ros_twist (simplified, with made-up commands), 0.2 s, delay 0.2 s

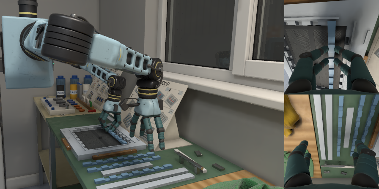R 347 -375 135, 0 0 -100, 0 100 0, 112, tips 19 -66 131, 19 66 131, -19 66 131, -19 -66 131. L 389 81 33, -18 0 -98, 98 1 -18, 11, tips 19 13 130, 19 -14 131, -19 -14 131, -19 13 130. Base. Camera -34 -1079 421, 45 87 -18, 89 -45 3

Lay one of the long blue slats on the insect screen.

right_twist: {linear: {x: 0.000, y: 0.000, z: 0.000}, angular: {x: 0.00, y: 0.00, z: 0.00}}
right_gripper: {position: 0.112}
right_thumb: {thumb_x: 0.000, thumb_y: 0.000, thumb_z: 0.000}
right_index: {index_x: 0.000, index_y: 0.000, index_z: 0.000}
right_middle: {middle_x: 0.000, middle_y: 0.000, middle_z: 0.000}
right_ring: {ring_x: 0.000, ring_y: 0.000, ring_z: 0.000}
left_twist: {linear: {x: -0.006, y: 0.000, z: -0.014}, angular: {x: -0.01, y: -0.43, z: 0.00}}
left_gripper: {position: 0.000}
left_thumb: {thumb_x: 0.000, thumb_y: 0.000, thumb_z: 0.000}
left_index: {index_x: 0.000, index_y: 0.000, index_z: 0.000}
left_middle: {middle_x: 0.000, middle_y: 0.000, middle_z: 0.000}
left_ring: {ring_x: 0.000, ring_y: 0.000, ring_z: 0.000}
cmd_vel: {linear: {x: 0.000, y: 0.000}, angular: {z: 0.00}}
